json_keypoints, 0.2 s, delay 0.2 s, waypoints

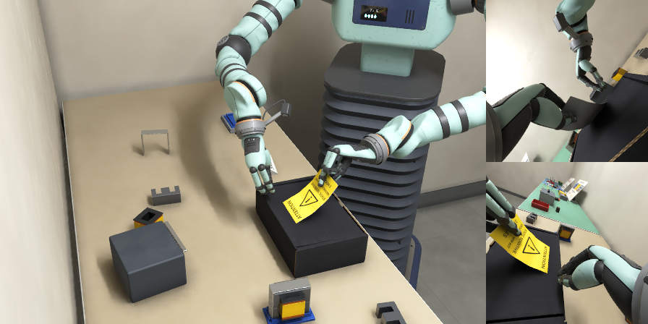R 627 -145 899, -6 34 -94, 99 15 -1, 0, tips 13 36 104, 18 44 105, 4 41 105. L 612 -34 927, 64 -35 -68, -45 55 -71, 0, tips 13 -35 104, 14 -43 105, 5 -38 52. Base. Camera 1539 141 1542, -80 -30 -52, -35 94 -1
{"right": {"points": [633.7, -185.7, 1011.4, 617.1, -146.8, 898.6, 636.9, -143.9, 898.5], "thumb": [12.8, 36.0, 104.3], "index": [18.2, 44.0, 105.4], "middle": [3.8, 41.1, 104.8]}, "left": {"points": [535.0, 8.0, 1008.2, 607.7, -28.8, 919.5, 616.7, -39.7, 933.6], "thumb": [13.1, -35.3, 103.9], "index": [14.1, -43.4, 105.5], "middle": [5.5, -37.9, 52.2]}, "base": [0.0, 0.0, 0.000]}

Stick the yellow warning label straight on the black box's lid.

{"right": {"points": [653.7, -152.4, 1014.1, 637.7, -112.1, 901.7, 657.4, -109.1, 901.7], "thumb": [12.8, 39.2, 102.4], "index": [17.8, 41.2, 104.4], "middle": [3.7, 39.9, 104.5]}, "left": {"points": [536.1, 0.9, 1005.1, 609.3, -34.3, 916.1, 618.8, -44.8, 930.3], "thumb": [15.1, -44.3, 100.9], "index": [15.9, -32.4, 100.7], "middle": [5.5, -37.5, 52.6]}, "base": [0.0, -0.1, 0.000]}
